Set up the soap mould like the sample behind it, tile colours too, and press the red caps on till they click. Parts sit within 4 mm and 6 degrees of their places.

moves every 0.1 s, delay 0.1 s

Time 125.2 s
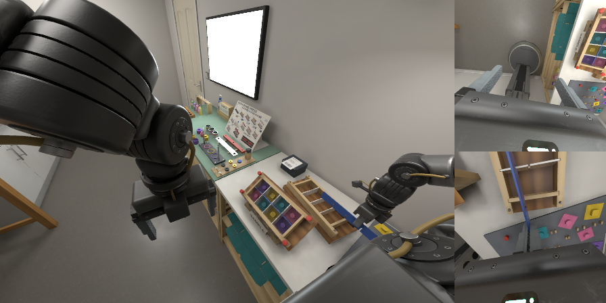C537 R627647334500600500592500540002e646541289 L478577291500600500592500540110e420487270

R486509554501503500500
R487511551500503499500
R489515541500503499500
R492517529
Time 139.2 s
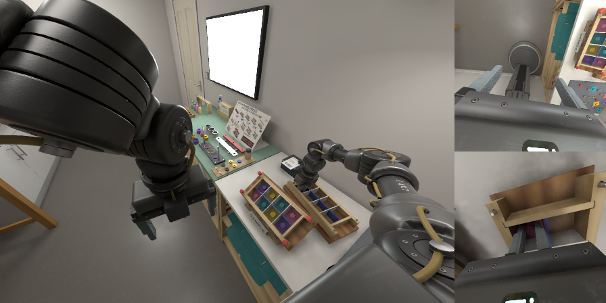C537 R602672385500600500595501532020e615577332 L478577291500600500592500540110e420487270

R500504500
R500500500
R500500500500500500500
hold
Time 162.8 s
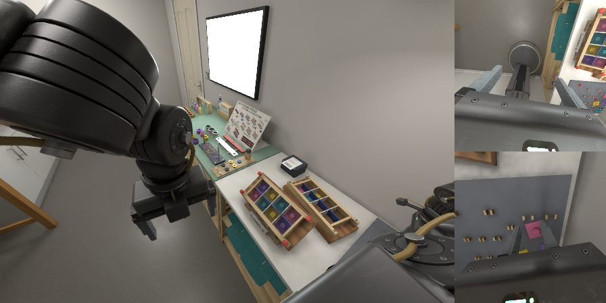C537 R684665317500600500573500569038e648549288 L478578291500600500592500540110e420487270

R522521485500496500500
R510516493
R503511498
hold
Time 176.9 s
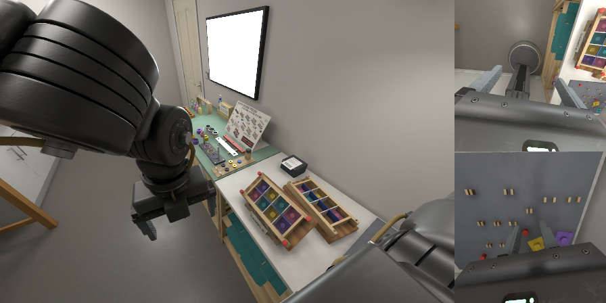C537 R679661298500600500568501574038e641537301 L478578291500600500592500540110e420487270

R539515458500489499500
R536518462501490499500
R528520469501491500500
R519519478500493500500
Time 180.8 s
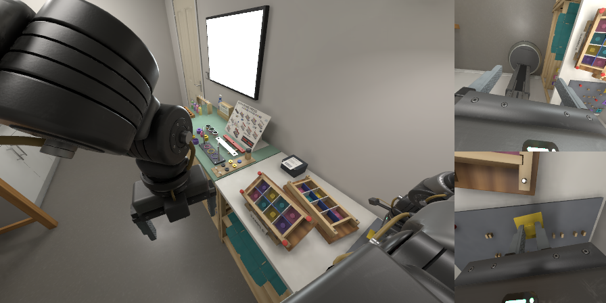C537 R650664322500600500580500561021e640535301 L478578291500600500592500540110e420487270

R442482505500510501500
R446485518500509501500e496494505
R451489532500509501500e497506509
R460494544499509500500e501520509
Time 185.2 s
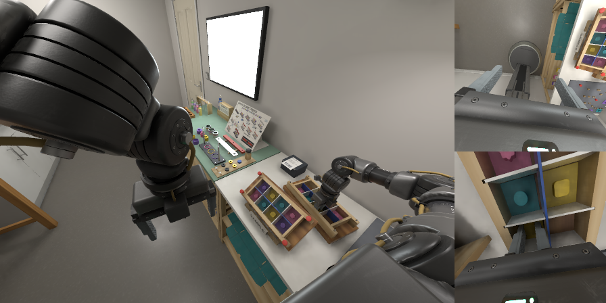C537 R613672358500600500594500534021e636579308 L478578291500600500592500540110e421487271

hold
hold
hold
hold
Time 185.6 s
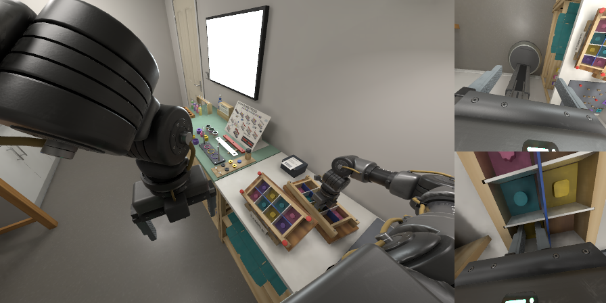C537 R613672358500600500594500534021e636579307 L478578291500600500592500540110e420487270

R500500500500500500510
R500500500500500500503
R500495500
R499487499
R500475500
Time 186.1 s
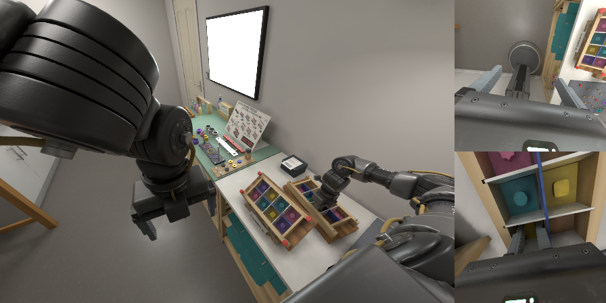C537 R613671358500600500594500534024e636578307 L478578291500600500592500540110e420487270

R500464500
R500461500
R499467500
R499479500
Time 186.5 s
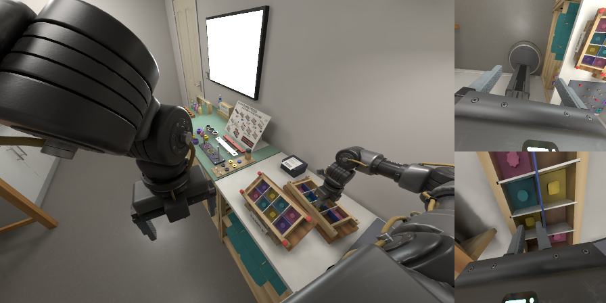C537 R613659358500600501594500534024e638569307 L478578291500600500592500540110e420487270

R500490500
hold
hold
hold
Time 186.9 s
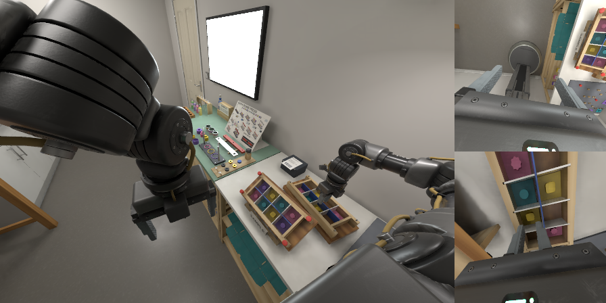C537 R613655358500600500594500534024e639568307 L478578291500600500592500540110e420487270

B500500499
B500500491
B500500476
R501500499 B500500458
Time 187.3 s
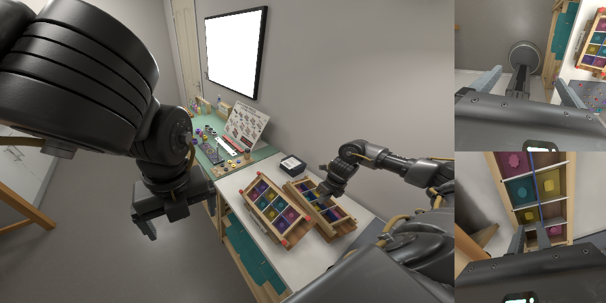C537 R613655358500600500594500534024e639568307 L478578291500600500592500540110e421487270

R503500499 B500500443
R503500498 B500500433
L503500499 B500500430
B500500431
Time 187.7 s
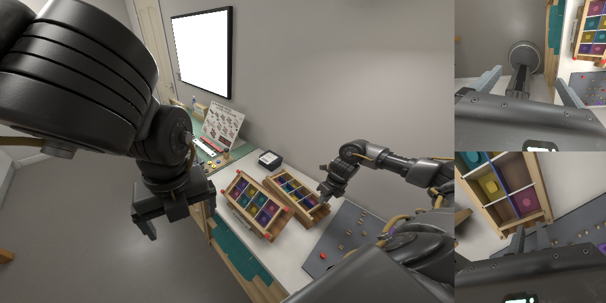C537 R613655357500600500594500534024e636567310 L478578291500600500592500540110e419487268

R500499499 B500500437
R499499500 L498499500 B500500448
B500500462
R498500501 B500500480
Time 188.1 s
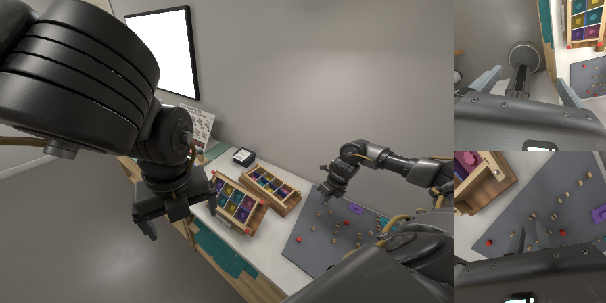C537 R613655357500600500594500534024e638567308 L478578291500600500592500540110e420487270

L498500500
R497499501 L497501500
hold
hold
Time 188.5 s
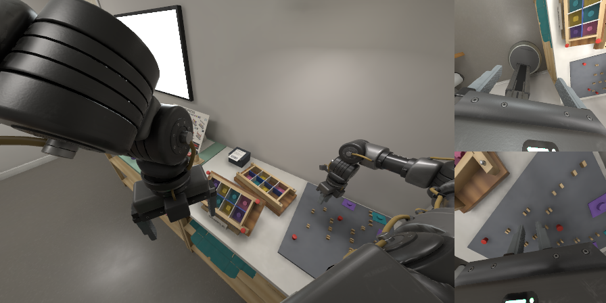C537 R613655358500600500594500534024e639568307 L478578291500600500592500540110e421487270

hold
hold
hold
Re500493502
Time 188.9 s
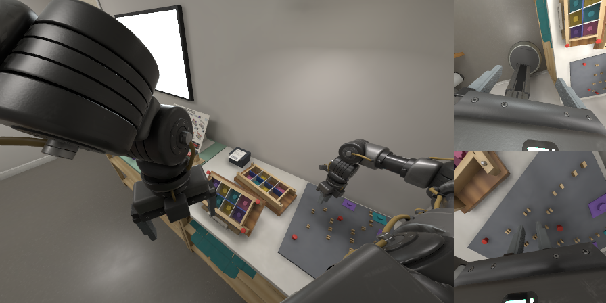C537 R613655358500600500594500534024e638568307 L478578291500600500592500540110e420487270

hold
Re500488503
hold
hold
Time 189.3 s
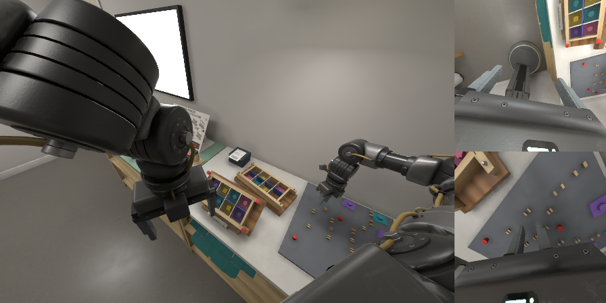C537 R613655358500600500594500534024e639564308 L478578291500600500592500540110e420487270

Re500494503
hold
hold
Re500495502
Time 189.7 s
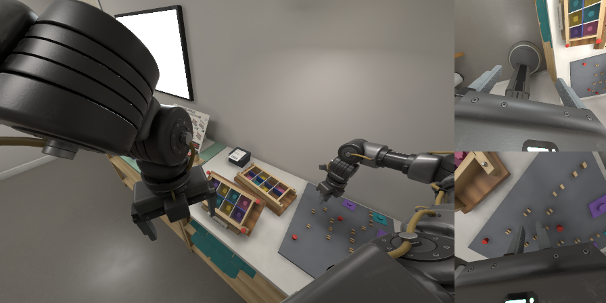C537 R613655358500600500594500534024e639563308 L478578291500600500592500540110e420487270

hold
hold
Re500496502 Le500500499
hold
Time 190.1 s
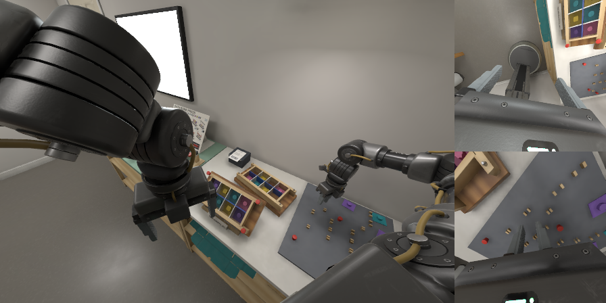C537 R613655358500600500594500534024e638562309 L478578291500600500592500540110e420487271

hold
Re500495501 Le500500499
hold
hold
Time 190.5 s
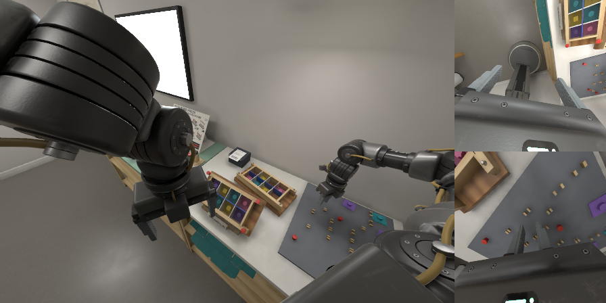C537 R613655358500600500594500534024e638560309 L478578291500600500592500540110e421487270

Re500497502
hold
Re499493503 Le500499500
hold
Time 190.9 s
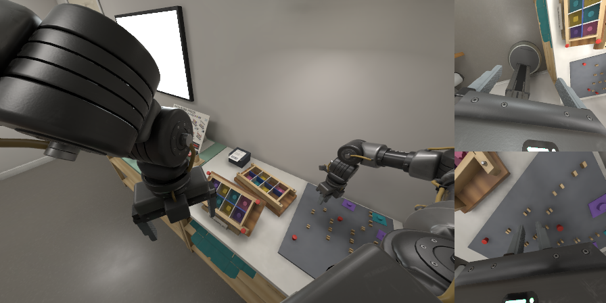C537 R613656358500600500594500534024e638559309 L478578291500600500592500540110e421487270

hold
hold
hold
hold
R501499500500500500514
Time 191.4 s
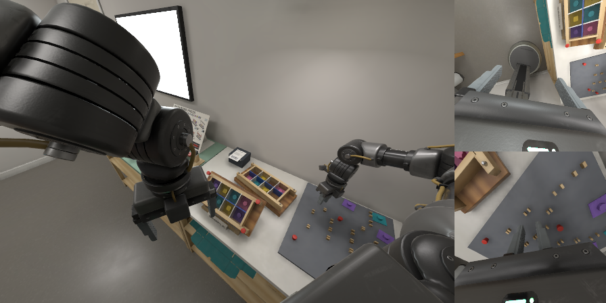C537 R613655358500600500594500534024e638558310 L478578291500600500592500540110e421487270

R504500501500503500500
R510501502500506500500
R517502504500511500500
R523503505500515500500
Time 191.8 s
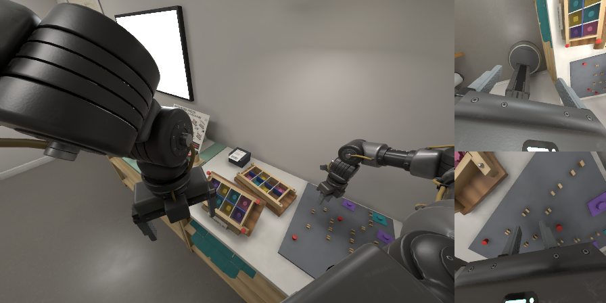C537 R616656358500600500596500527038e638558309 L478578291500600500592500540110e421487270

R528503506500519500500
R530503507500520500500
R531503507500520500500
R531503507500520499500
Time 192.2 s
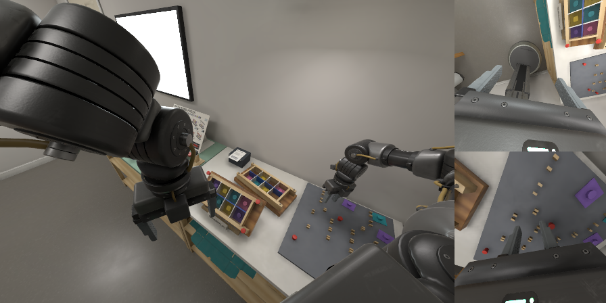C537 R626657361499600500600501505038e638559309 L478578291500600500592500540110e421487270

R531504507500521499500
R530503507501521500500
R530504507501520500500
R531503507500520499500
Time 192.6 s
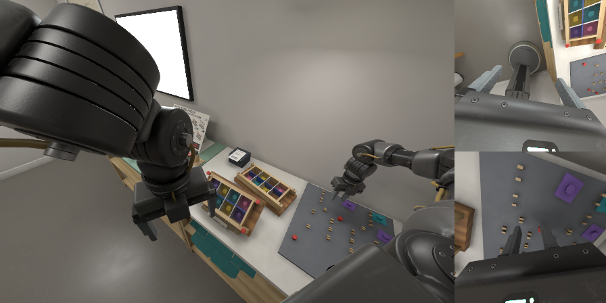C537 R639658363499600500597501475038e638559310 L478578291500600500592500540110e421487270

R531503507500520499500
R531503507500520500500
R530504507500520500500
R530504507500520500500
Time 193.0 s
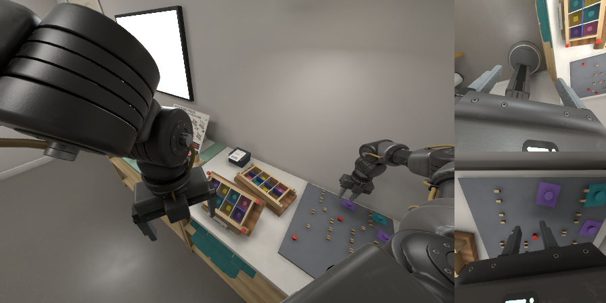C537 R650660366500600500588500453038e635561314 L478578291500600500592500540110e421487270

R529504506500520499500
R528503506500518499500
R522502504500514499500
R515501503500510500500e489506513
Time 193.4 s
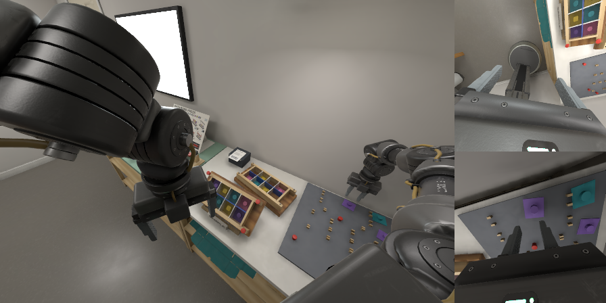C537 R660661368500600500574500432038e629566321 L478578291500600500592500540110e421487270

R508501502500506500500e493502506
Re497500502
hold
hold
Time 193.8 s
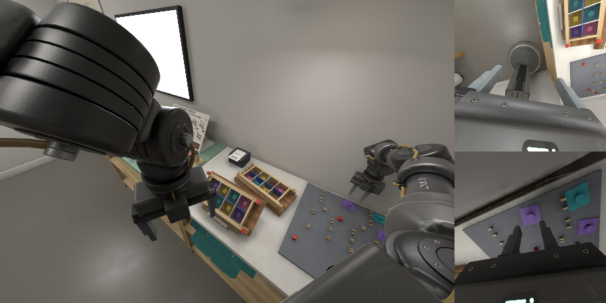C537 R663661369500600500569500427038e627566323 L478578291500600500592500540110e421486270

hold
R500502500 L500502500
R500508500e500510499 L500509500e500508501
R500517500e500519499 L499518500e500517501
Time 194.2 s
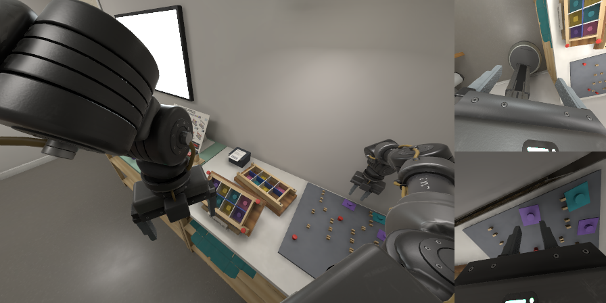C537 R664661369500600500569500427038e627567323 L478578291500600500591500540110e421487270

R500524500e501525499 L499524500e500524500
R500524500e501525499 L500524500e500525499
R499520500e501521499 L500520500e500521499
R500511500e500512499 L500512499
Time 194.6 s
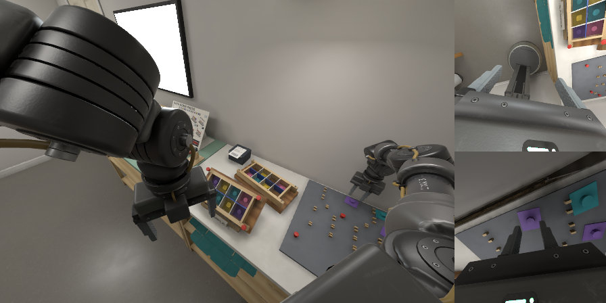C537 R663661369500600500569500427038e627567322 L478578291500600500592500540110e421488270

Re499503499
R500500499
hold
hold
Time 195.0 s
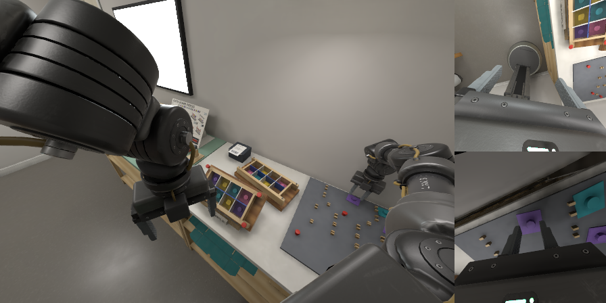C537 R664661369500600500569500427038e627566323 L478578291500600500591500540110e421487270

hold
R500506501
R500511500
R500514500
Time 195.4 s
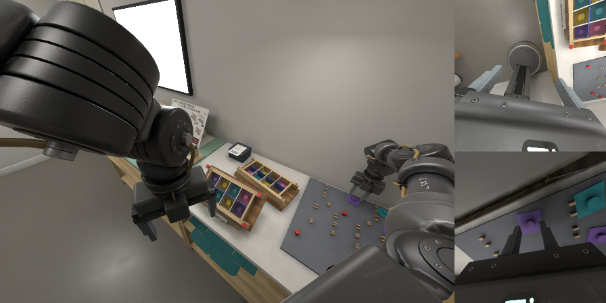C537 R664663369500600500569500427038e626568323 L478578291500600500592500540110e421487270

R500514500
R500509500
hold
hold
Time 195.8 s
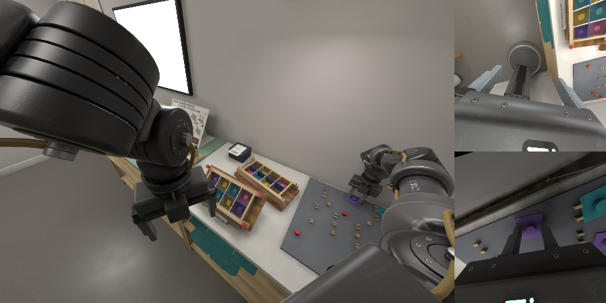C537 R664667369500600500569500427038e625570324 L478578291500600500592500540110e421487270

R500501500500500500462
hold
hold
hold
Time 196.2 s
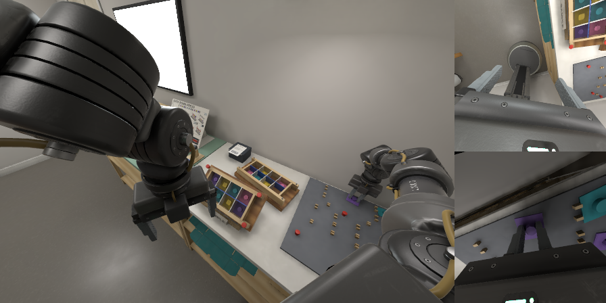C537 R664666369500600500569500427020e625571324 L478578291500600500592500540110e421487270

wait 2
R500495500
R498488500500499500500
R487479500500493500500
R473473501500485500500
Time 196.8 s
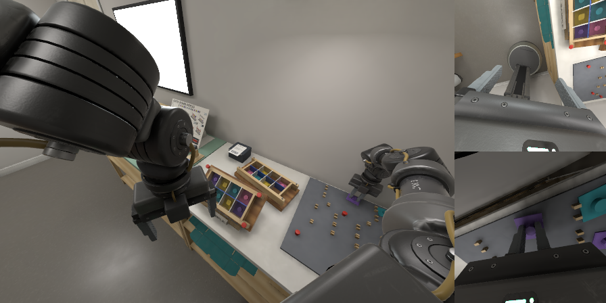C537 R662663369500600500571500429020e627567322 L478578291500600500592500540110e420487270

R458472502500479500500 L499499499
R449475502500476500500
R444480503500475500500
R443484504500475500500
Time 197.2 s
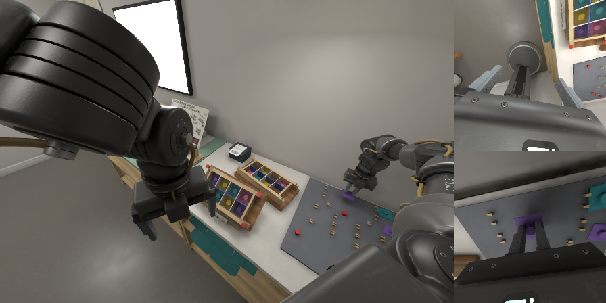C537 R647654370501600500586500450020e634558316 L478578291500600500592500540110e421487270

R442486504499475501500
R442487503499475501500
R441487503499475501500
R442489503500476500500
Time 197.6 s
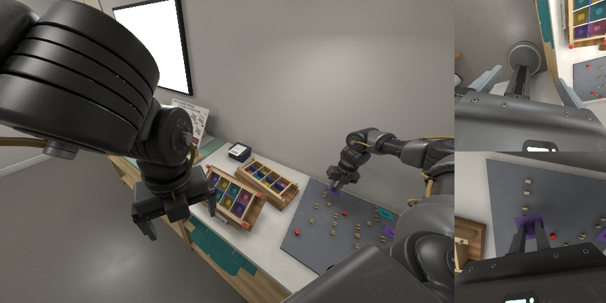C537 R625649372500600500598500481020e633556316 L478578291500600500592500540110e421487270

R441490504500475500500
R441492503500475500500
R441493504500475501500e480493523 Le500499500
R440494504499475501500
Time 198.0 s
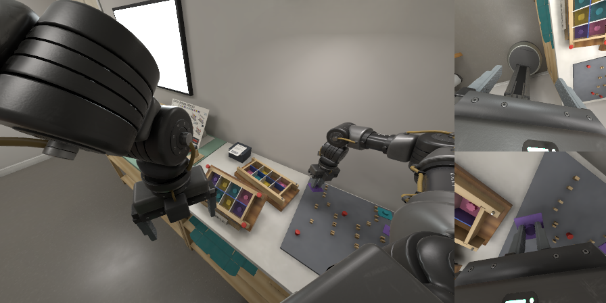C537 R603645373501600501599499514020e627555324 L478578291500600500592500540110e421486270

R440495504499475500500
R440497503500475500500
R441499503500475500500
R444502503500477501500
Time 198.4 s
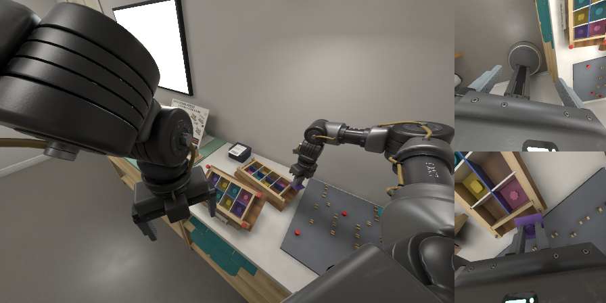C537 R578644375501600500587499549020e616554334 L478578291500600500592500540110e421487270

R454507503500480501500
R466511502500484501500e477501516
R483512501500491500500
R494510500
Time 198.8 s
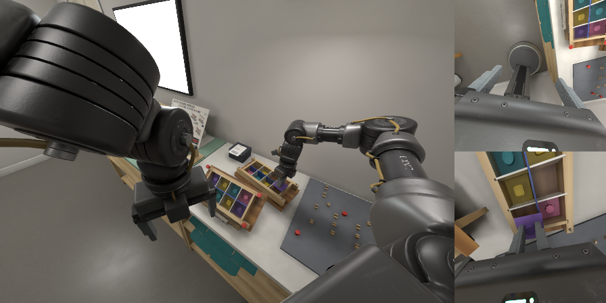C537 R564647376500600500575500566020e607554341 L478578291500600500592500540110e421486270

R500507500
hold
R500500500
hold
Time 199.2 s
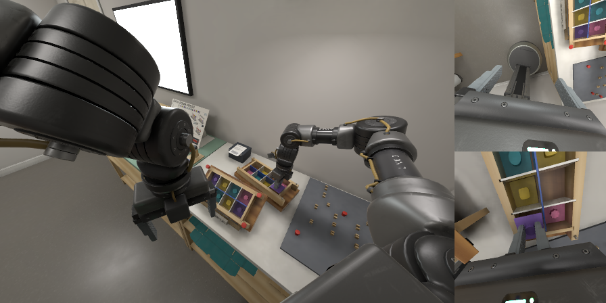C537 R563649376500600500574500567020e606555341 L478578291500600500592500540110e421487270

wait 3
R500501501
R500503502
R499504502
R499505502
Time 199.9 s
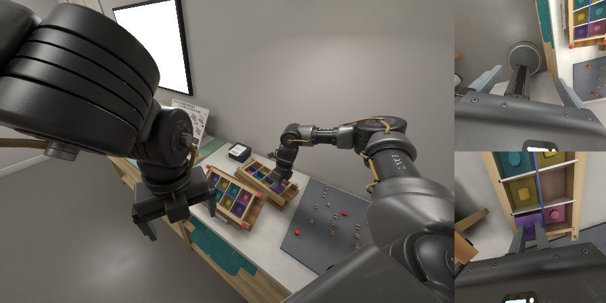C537 R563650376500600500574500567020e605556341 L478578291500600500592500540110e421487270

R499505501
R500506500
R500506499
R500506500
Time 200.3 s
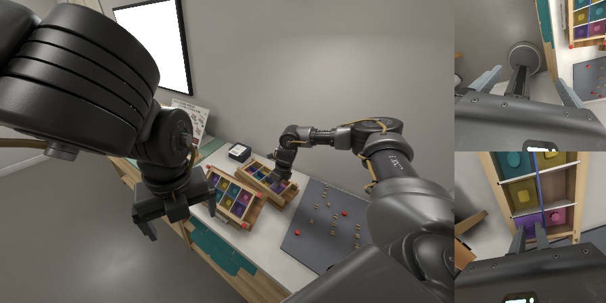C537 R563652377500600500574500567020e605557342 L478578291500600500592500540110e421487270

R500505500
R500505500
R500506500
R500506500
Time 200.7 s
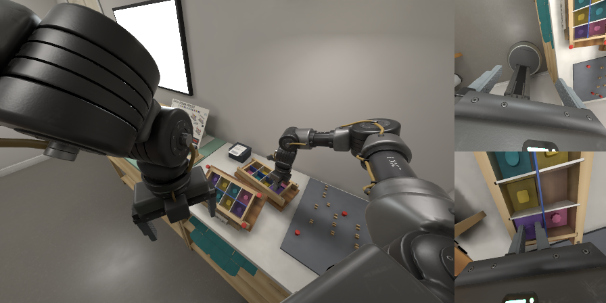C537 R563655377500600500574500567020e604558342 L478578291500600500592500540110e421487270

R500506499
R500506499
R499506500
R499505500
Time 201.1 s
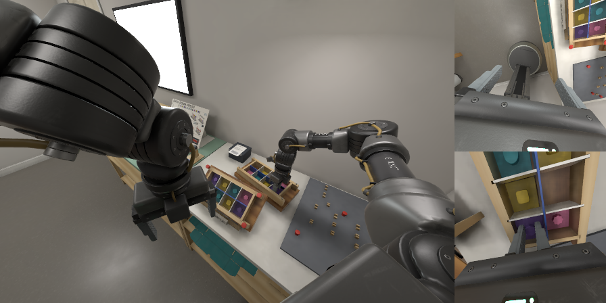C537 R563657377500600500574500567020e604559342 L478578291500600500592500540110e421487270

R500505500
R500506500
R500506500
R500506500
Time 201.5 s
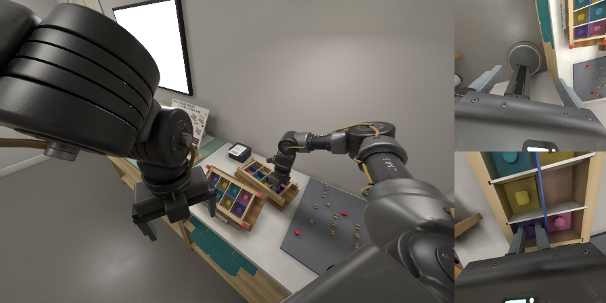C537 R563659377500600500574500567020e603561342 L478578291500600500592500540110e421487270

R500505500
R500506500
R500506500
R500506499
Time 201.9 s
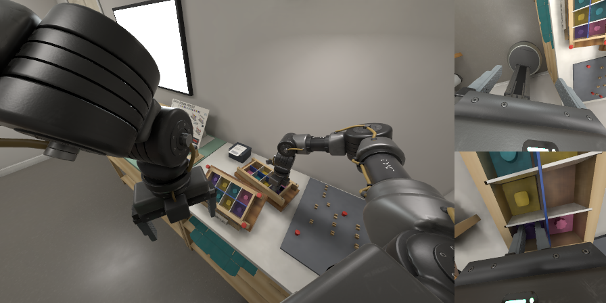C537 R563662377500600500574500567020e603562342 L478578291500600500592500540110e421487270

hold
R500500500
hold
hold
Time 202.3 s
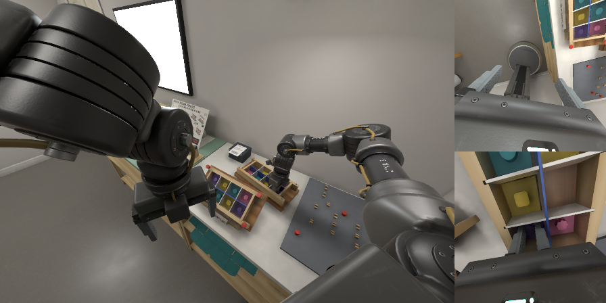C537 R563662377500600500574500567020e603562342 L478578291500600500592500540110e421487270

hold
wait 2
R500500499500500500510
R500500499500500500504
R500499499
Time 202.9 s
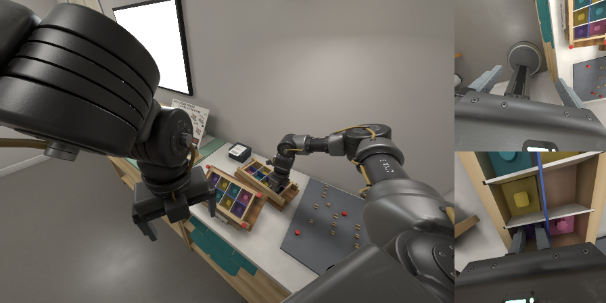C537 R563662377500600500574500567020e603562342 L478578291500600500592500540110e421487270

R500492500
R500483500
R500473500
R503468499
